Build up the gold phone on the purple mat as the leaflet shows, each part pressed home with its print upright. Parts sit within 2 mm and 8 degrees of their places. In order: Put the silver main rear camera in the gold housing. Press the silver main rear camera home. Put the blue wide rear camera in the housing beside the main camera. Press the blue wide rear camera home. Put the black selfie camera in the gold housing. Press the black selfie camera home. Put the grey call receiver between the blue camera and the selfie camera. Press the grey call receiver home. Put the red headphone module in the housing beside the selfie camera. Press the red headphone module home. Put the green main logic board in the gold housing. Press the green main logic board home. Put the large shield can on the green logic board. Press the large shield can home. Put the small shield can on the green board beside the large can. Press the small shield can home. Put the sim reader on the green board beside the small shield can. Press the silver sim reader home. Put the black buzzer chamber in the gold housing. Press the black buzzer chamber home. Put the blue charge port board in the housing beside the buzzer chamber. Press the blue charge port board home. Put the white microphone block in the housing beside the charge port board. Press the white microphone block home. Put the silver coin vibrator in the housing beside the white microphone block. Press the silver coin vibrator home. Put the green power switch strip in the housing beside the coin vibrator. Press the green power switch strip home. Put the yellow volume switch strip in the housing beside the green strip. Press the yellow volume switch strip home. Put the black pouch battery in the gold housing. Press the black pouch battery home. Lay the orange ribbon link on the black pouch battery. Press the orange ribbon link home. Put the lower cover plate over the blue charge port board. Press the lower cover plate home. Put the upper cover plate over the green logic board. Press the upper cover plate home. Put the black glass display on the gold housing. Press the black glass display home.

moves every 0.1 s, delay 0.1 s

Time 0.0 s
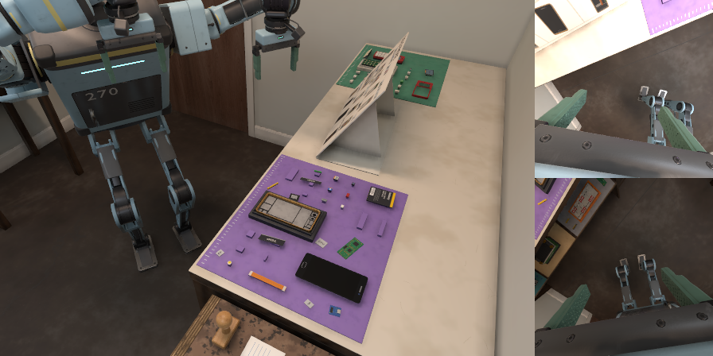C543 R426601451501600500412501452110e360567415 L510624500501600500412501453110e511588575

hold
B501500502
B503500509
B506501518
B509502528
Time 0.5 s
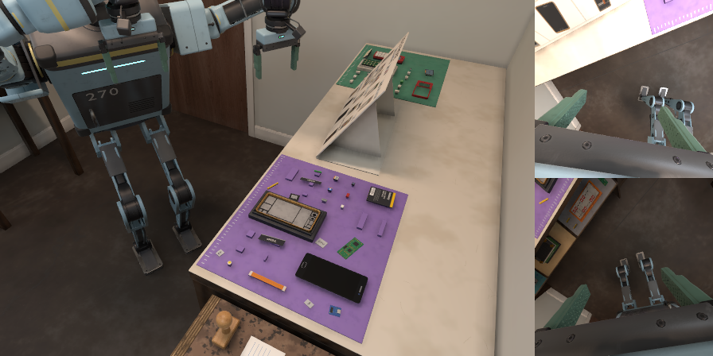C543 R427601451501600500413501451110e362567414 L511624502501600500413501451110e511588576

B512502536
B514502543
B516502551
B518503558
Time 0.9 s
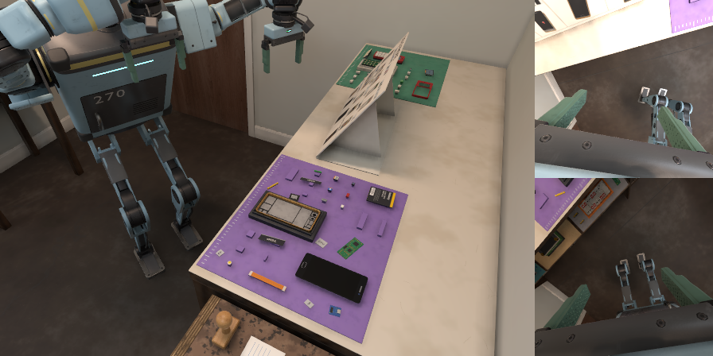C543 R439601454501600500419501441110e377567409 L516624514501600500419501441110e508588586

B521504564
B523504568
B524505573
B524505576
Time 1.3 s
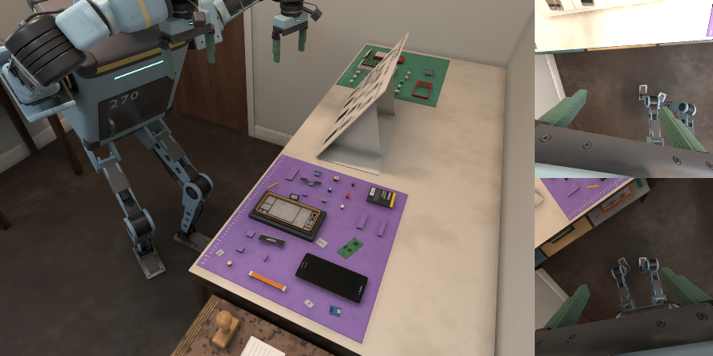C543 R459601461500600500433500426110e405567405 L522624535500600500433501426110e500588604

B525505579
B525505580
B526505580
B525505578
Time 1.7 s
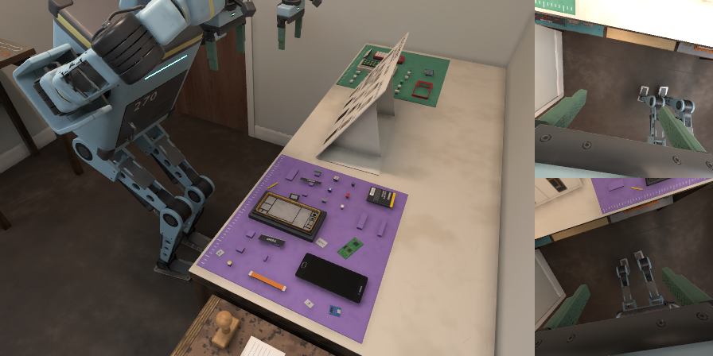C543 R480601475500600500453500412110e440567408 L523624562500600500453501412110e485588623

B525505577
B524504575
B523504570
B521504565
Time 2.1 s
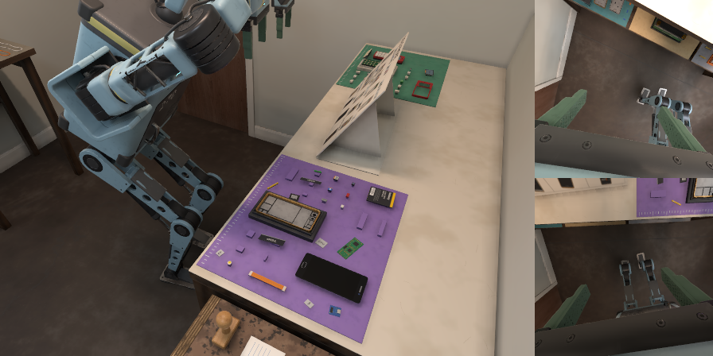C543 R496601493500600500475500403110e474567418 L517624588500600500474500403110e466588638

B519504560
B517503553
B515502547
B512502539
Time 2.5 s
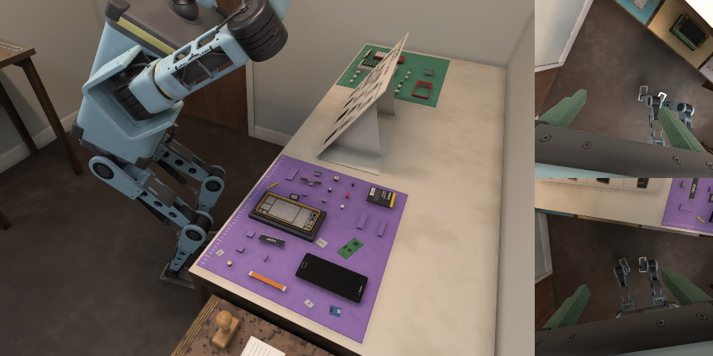C543 R505601509500600500492500400110e498567432 L510624606500600500492500400110e449588647

B510502530
B507501521
B504500513
hold
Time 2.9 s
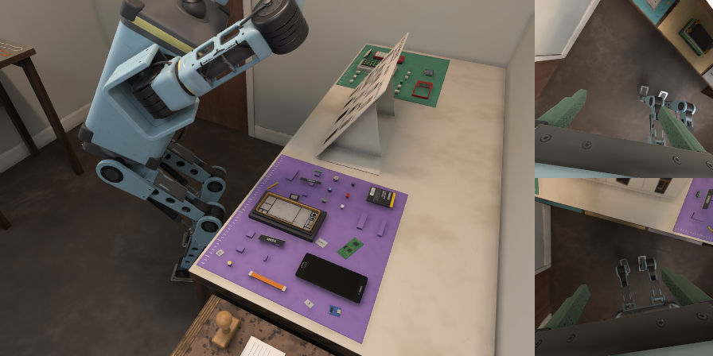C543 R509601517500600500501500400110e509567441 L505624614500600501500501400110e440588650

hold
hold
hold
hold
hold
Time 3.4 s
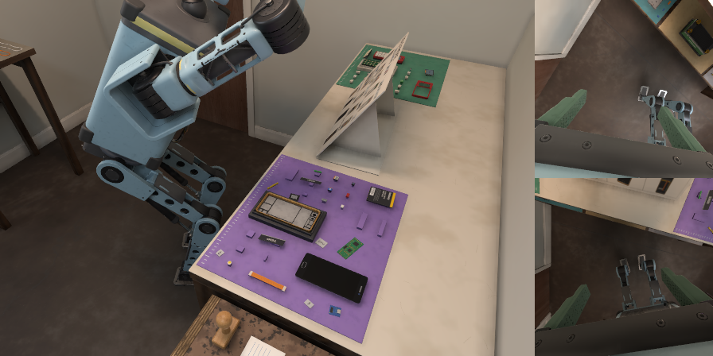C543 R509601517500600501501501400110e510567442 L504624614500600501501501400110e439588650

R503502492500501500460
R506505482500503500460
R510510470500505500460
R514513460500507500460
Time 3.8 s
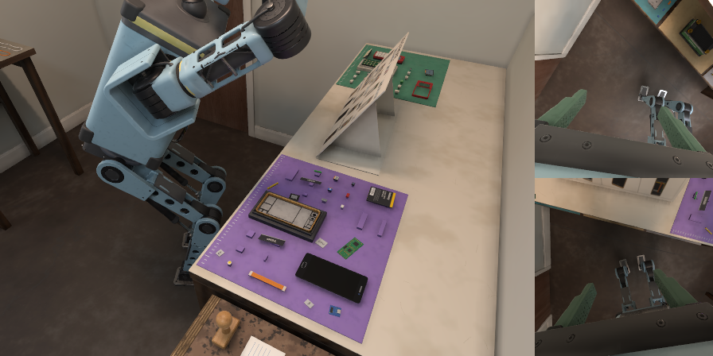C543 R510602512500600501498501400082e511568438 L504624614500600501501501400110e439588650

R517516453500508500460e498514454
R519519450500508500463e495516452
R520521449499508501500e493519453
R521522450499508501500e490520455
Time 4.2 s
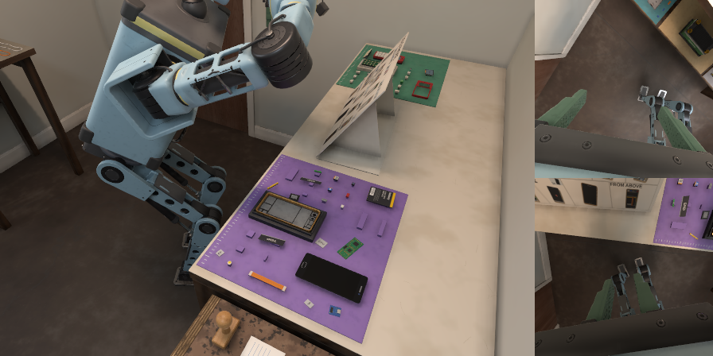C543 R518610491500600501486501401024e510574418 L504624614500600501501501400110e439588650

R521525450499508500500e488522458
R521526451499508500500e486523460
R522527453500508500500e485522465
R523529454500508500500e483521467
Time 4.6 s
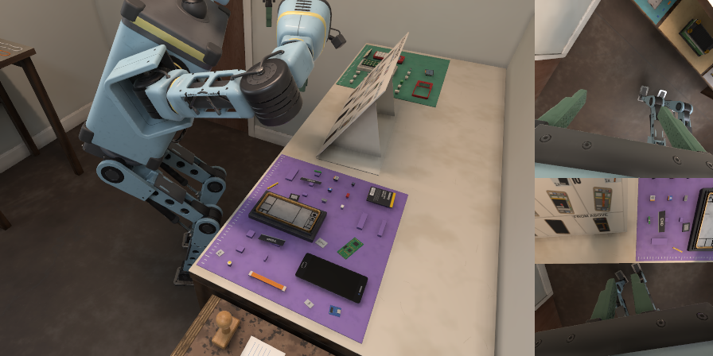C543 R528621469500600500474500403023e505584399 L504624614500600501501501400110e439588650

R522531456499507500500
R523533458499507500500
R523536460499507500500
R523539463500507500500
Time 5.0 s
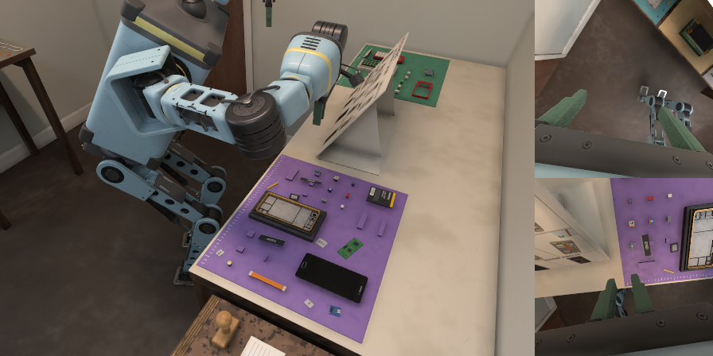C543 R538635450499600500463500407023e498594387 L504624614500600501501501400110e439588650

R523543468500506500500
R522546473499505499500e495517493
R518546483499504499500e499514498
R515542492500503500500
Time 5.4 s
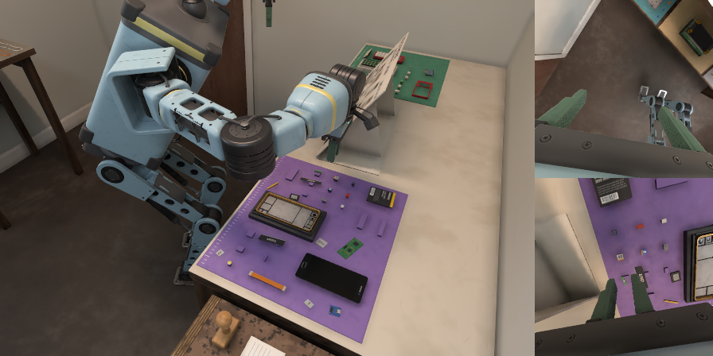C543 R548655436499600500455500411023e494603381 L504624614500600501501501400110e439588650

R510533499
R506523503
R503510504
R500503502
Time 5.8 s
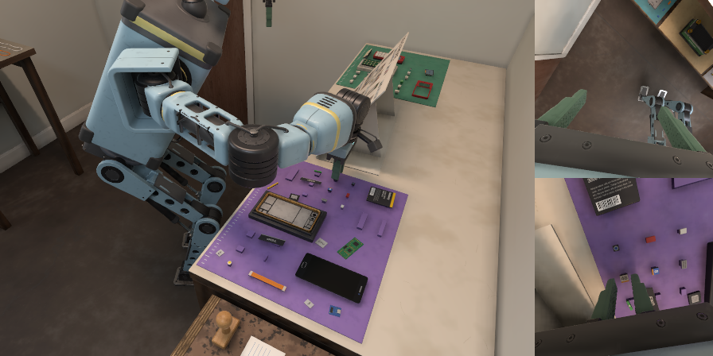C543 R552668436499600500454500411023e496608383 L504624614500600501501501400110e439588650

hold
hold
R500500499500500499500
R499500498500500498500
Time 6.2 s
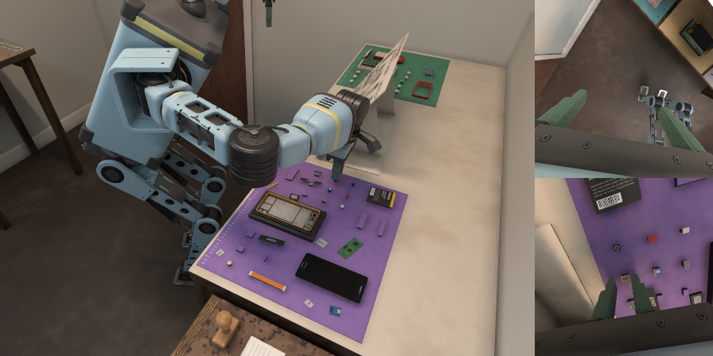C543 R552668436499600500454500411023e496609383 L504624614500600501501501400110e439588650

R499502498
R500505499
R500506500
R500505500
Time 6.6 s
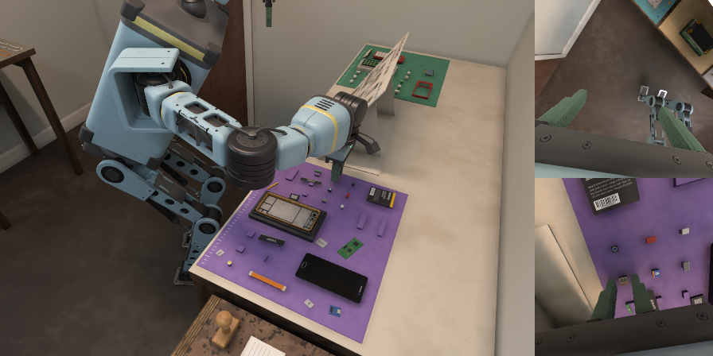C543 R552669436501600500454501411023e495609382 L504624614500600501501501400110e439588650

R500503500
hold
hold
R500500500500500500487
hold
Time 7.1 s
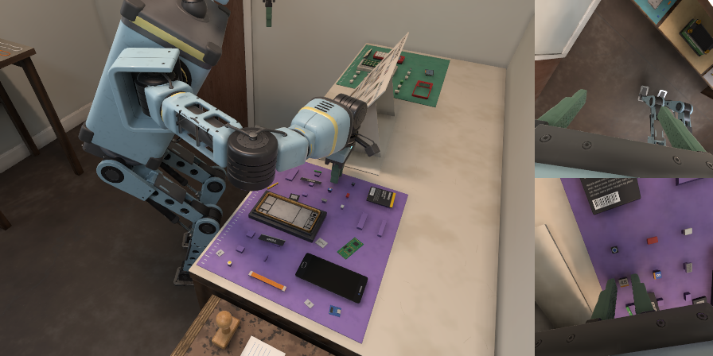C543 R552670436501600500454501411023e495610382 L504624614500600501501501400110e439588650

hold
hold
R500499500
R500494500
R499489499
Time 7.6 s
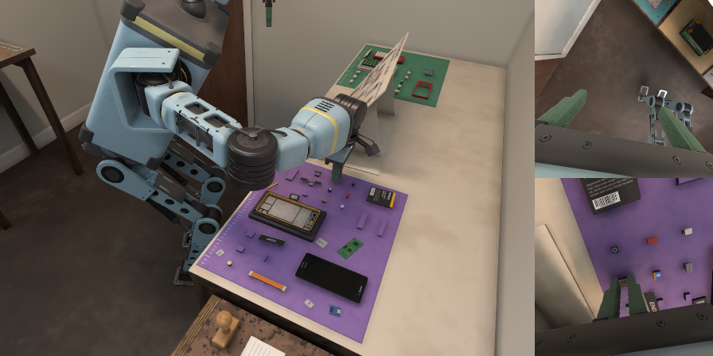C543 R552670436501600500454501411012e495610382 L504624614500600501501501400110e439588650

R494485490
R488484478
R480484462
R474486450500499500500
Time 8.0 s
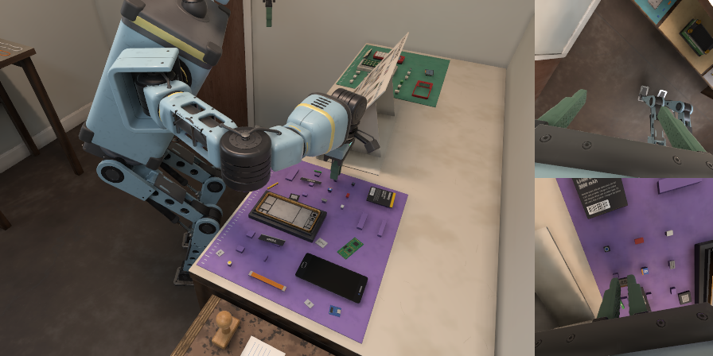C543 R549664431501600500454501411012e491608379 L504624614500600501501501400110e439588650

R470490445
R471496447
R477502458
R485507471
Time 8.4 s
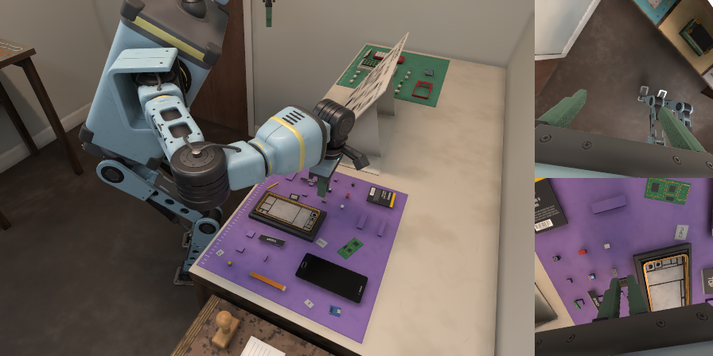C543 R537660408502600500454501411012e471607366 L504624614500600501501501400110e439588650

R493512486
R498515496
R500513500
R500508500
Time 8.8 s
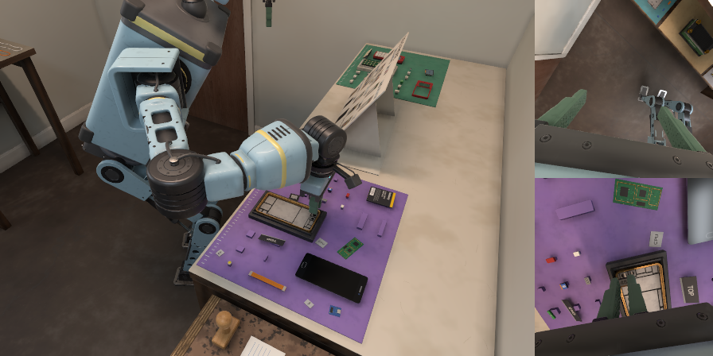C543 R533665400501600500454501411012e464609364 L504624614500600501501501400110e439588650

hold
hold
hold
R500500500500499500505
hold
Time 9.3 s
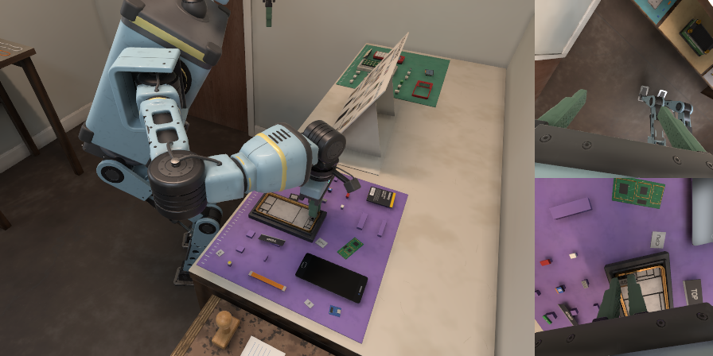C543 R533667400501600500454501411012e464609364 L504624614500600501501501400110e439588650

R500500500500500500500
hold
hold
R500499500
R501499504
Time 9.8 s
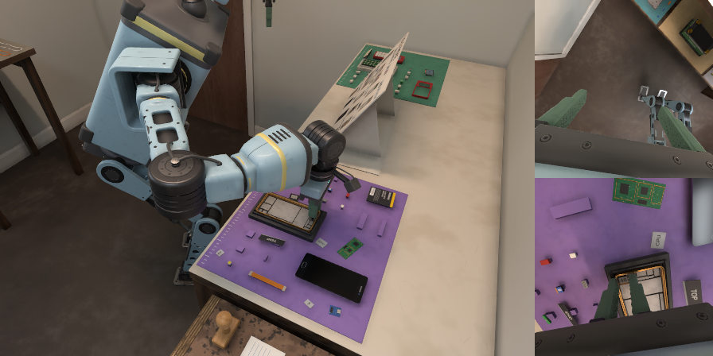C543 R533667400501600500455501411017e464609364 L504624614500600501501501400110e439588650

R503499510
R503502510500500501500e509498503
R502505505e506497502
R501508501
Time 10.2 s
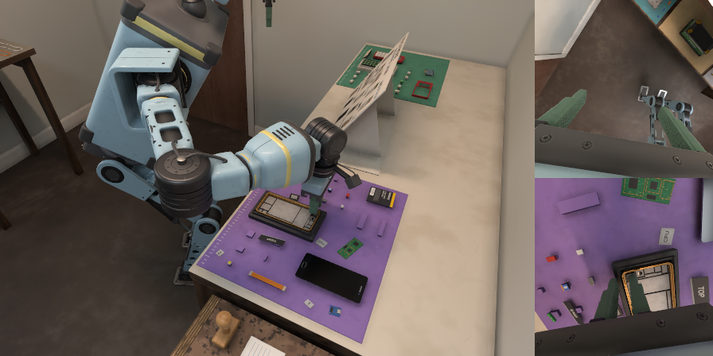C543 R534667403501600500455500411017e466609364 L504624614500600501501501400110e439588650

R500511500
R500513500
hold
hold
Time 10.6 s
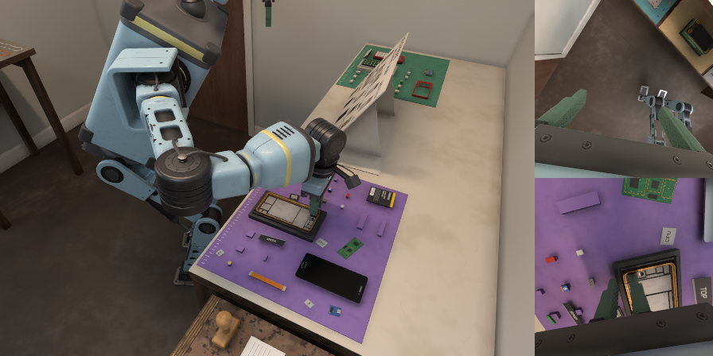C543 R534668403501600499455500411018e467609365 L504624614500600501501501400110e439588650

hold
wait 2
R500501500
R501490501502501500500
R503485504502507499500
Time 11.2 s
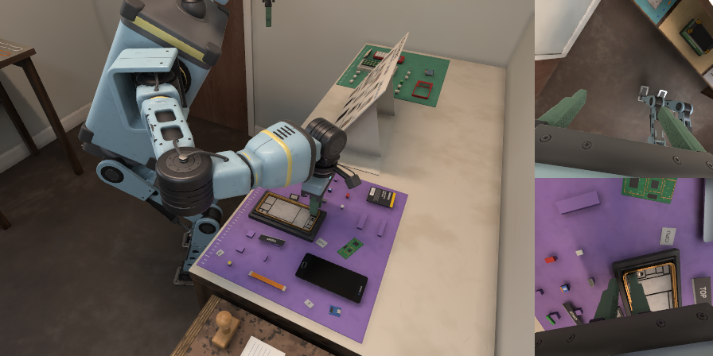C543 R534668403500600499455499411018e467609365 L504624614500600501501501400110e439588650

R503487508501515500500
R507493514500525500500
R510498518500534500500
R512500521500541500500e520496509
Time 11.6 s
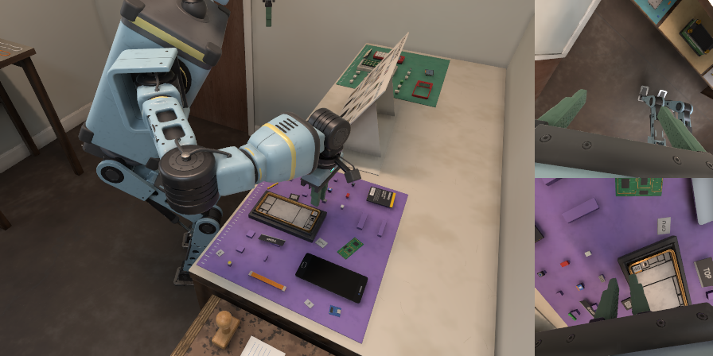C543 R536663407501600500436501423017e470608366 L504624614500600501501501400110e439588650

R513500523500546500500
R514499523499548499500
R514501522500547499500
R512504519500544499500
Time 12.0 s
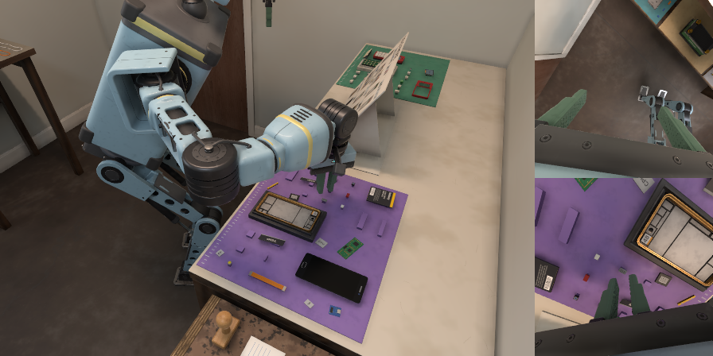C543 R541662417500600500402500480017e479607370 L504624614500600501501501400110e439588650

R510506517500539500500
R507509513500529500500
R505511509500520500500e507500505
R502508504500510499500
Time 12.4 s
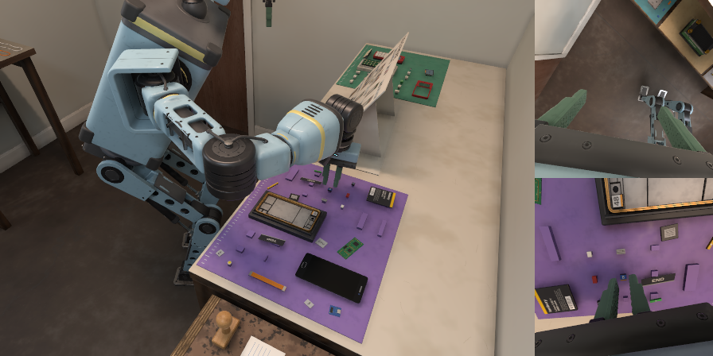C543 R546665424500600500407500536017e486608375 L504624614500600501501501400110e439588650

R501502501500503499500
hold
hold
R500504500500500500504
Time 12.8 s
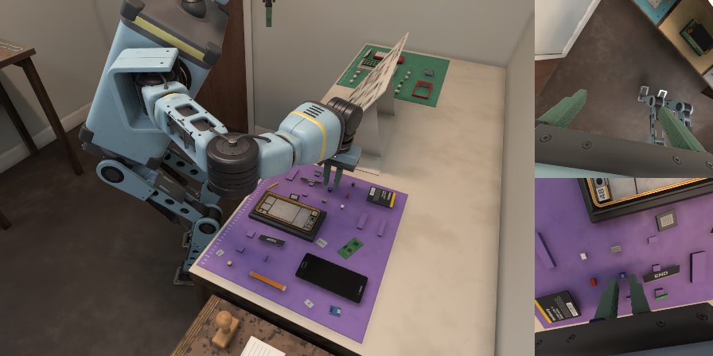C543 R547667425501600500411501545017e487608375 L504624614500600501501501400110e439588650

R500509499
R500509499
R500506499
hold
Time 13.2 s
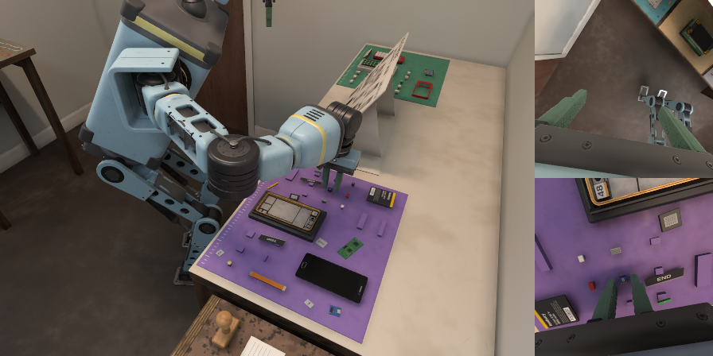C543 R547670425501600500411501545021e487609375 L504624614500600501501501400110e439588650

R500501500
hold
hold
R500500500501500500488
hold
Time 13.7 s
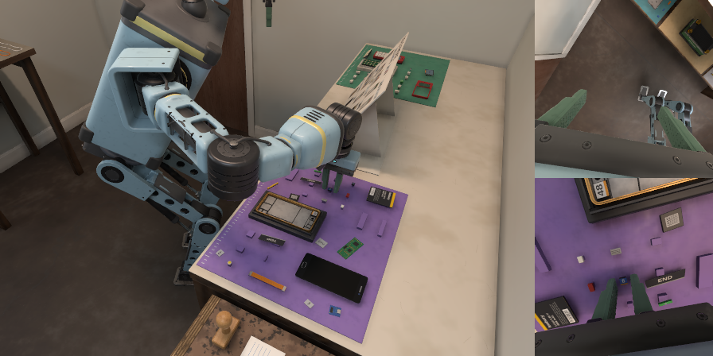C543 R547670425501600500411501545021e487609375 L504624614500600501501501400110e439588650

R500500500500500500500
hold
R500499500
R500494500
R499488500500499500500
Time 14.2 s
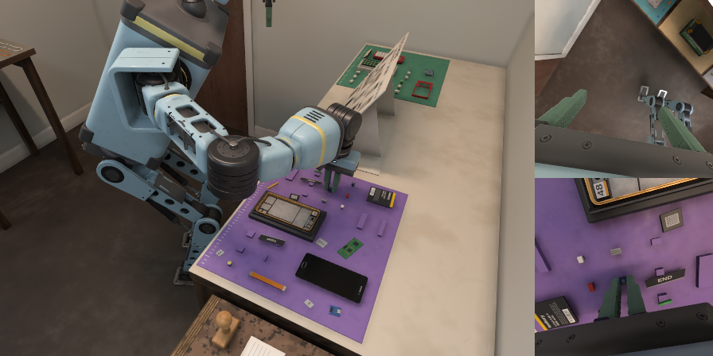C543 R547670425501600501411501545011e487609375 L504624614500600501501501400110e439588650

R497485496500493500500
R495485491500485500500
R493486485500475500500
R490487480500466501500
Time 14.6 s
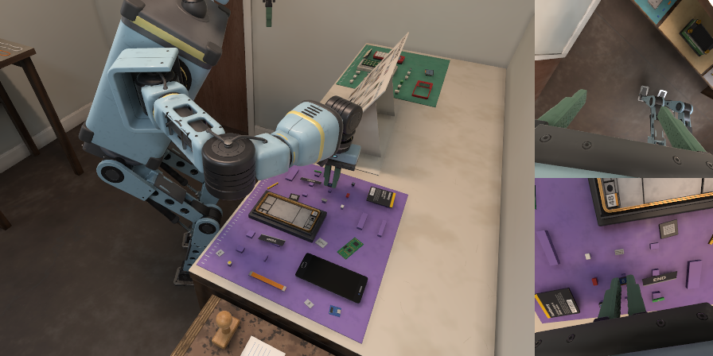C543 R545664423501600501406501534011e485608374 L504624614500600501501501400110e439588650

R486492475500458501500
R484497473500454500500
R483500471500453500500
R483501470499453500500e474498488
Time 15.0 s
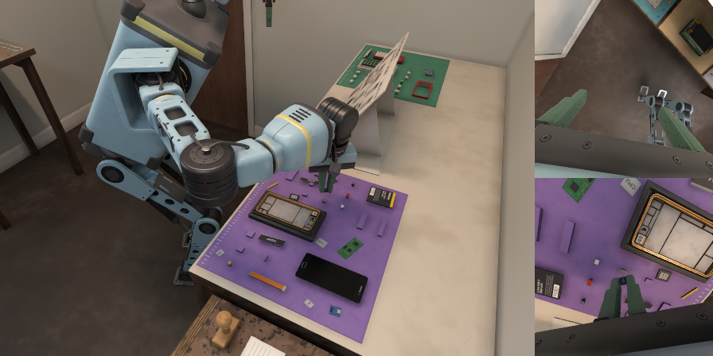C543 R540661413501600501403501475011e476607368 L504624614500600501501501400110e439588650

R485500472499456500500
R487500476500461500500
R490503481500470501500
R494507487500480501500
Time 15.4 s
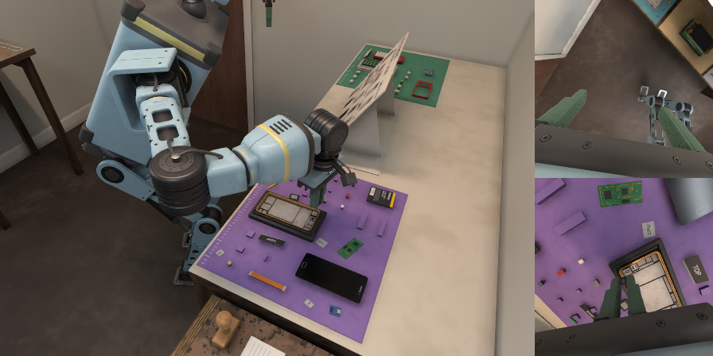C543 R533661401502600500439501421011e464607364 L504624614500600501501501400110e439588650

R497512493500490500500
R498515498
R499512500
R500507500500500500500
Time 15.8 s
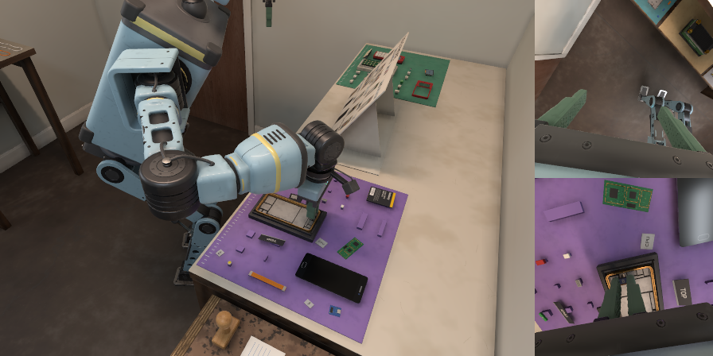C543 R531666397501600500455501411011e461609363 L504624614500600501501501400110e439588650

R501504500
hold
hold
R500500500500500500505
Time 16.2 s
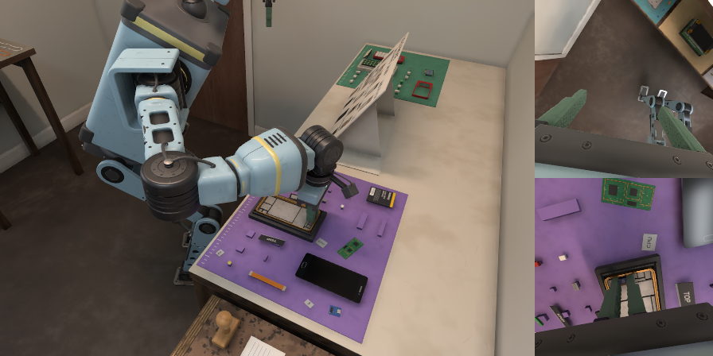C543 R531668397501600500455501411011e461609363 L504624614500600501501501400110e439588650

hold
hold
R500497500
R500495500
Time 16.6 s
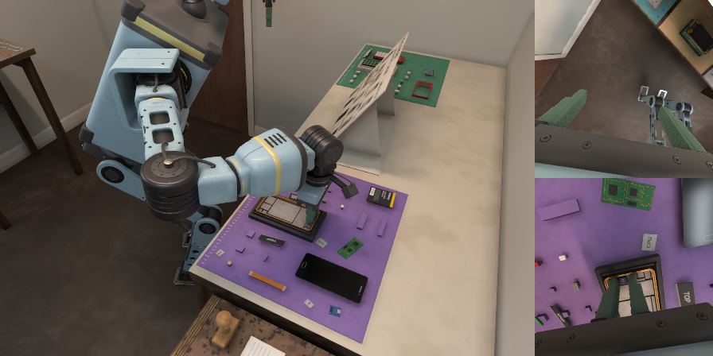C543 R531668397501600500455501411016e461609363 L504624614500600501501501400110e439588650

R497497496
R494500491
R495504493
R498507497
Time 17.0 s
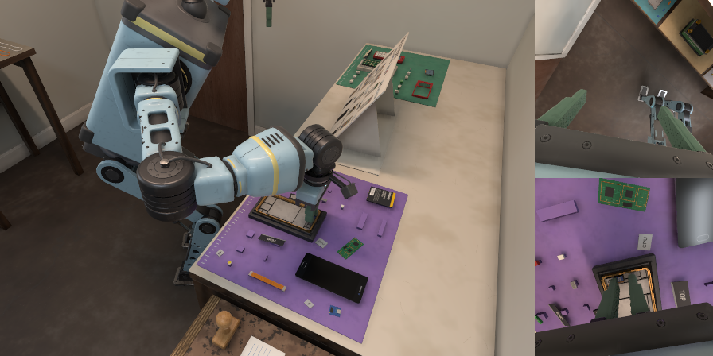C543 R530666395501600500455501411016e459609362 L504624614500600501501501400110e439588650

R500510500
R500513500
R500513500500500501500
hold
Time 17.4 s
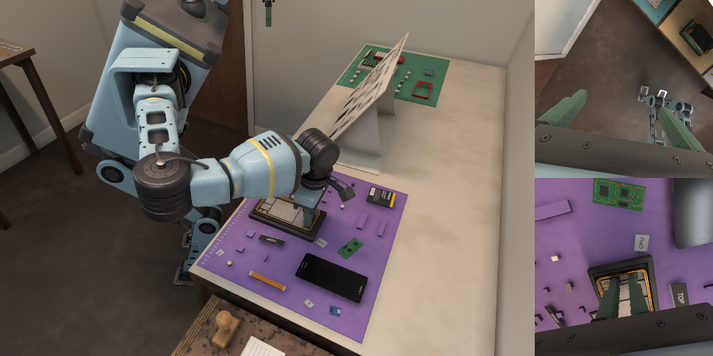C543 R530668395502600500455501411015e458609362 L504624614500600501501501400110e439588650

hold
R499501499
R501489501
R508482508
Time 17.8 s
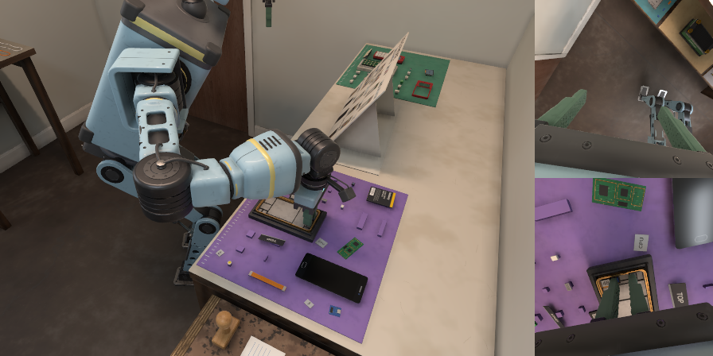C543 R530667394501600501455501411016e458609362 L504624614500600501501501400110e439588650

R515481517
R525488529e534492511
R535494538500499500500
R539498541
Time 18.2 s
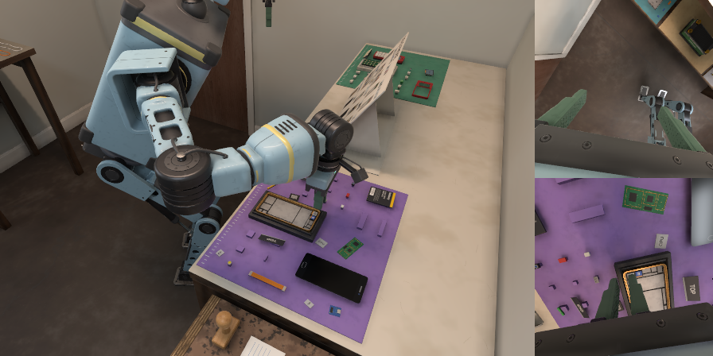C543 R538661404501600500455501411016e467607365 L504624614500600501501501400110e439588650

R538502542500499500500
R537508542
R536514540
R528515532
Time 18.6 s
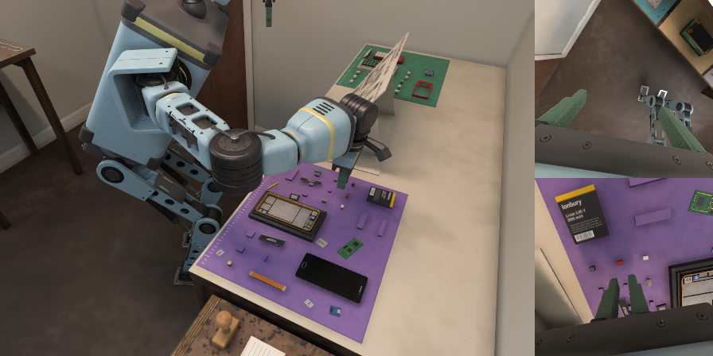C543 R555663423500600500456500410016e489607376 L504624614500600501501501400110e439588650

R519512522500499499500
R510507510
hold
hold
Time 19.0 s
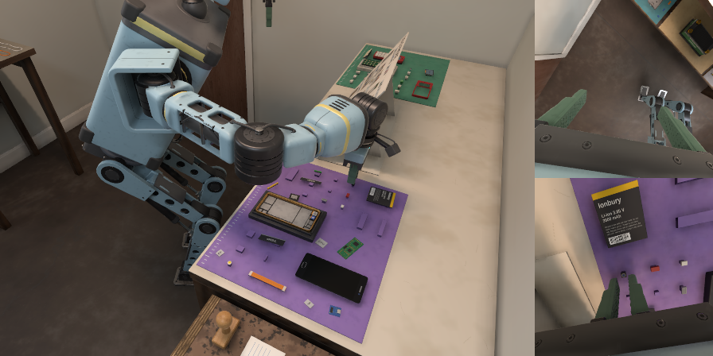C543 R562667431501600500457501410016e498609385 L504624614500600501501501400110e439588650

hold
R500504500
R500508500
R500509500
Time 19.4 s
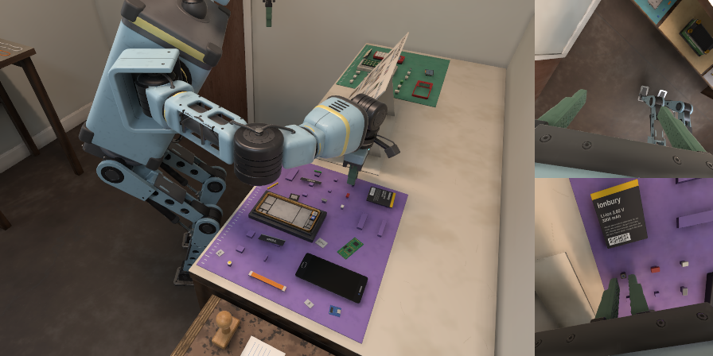C543 R562668431501600500457501410016e498609385 L504624614500600501501501400110e439588650

R500506499
R500503499
hold
hold
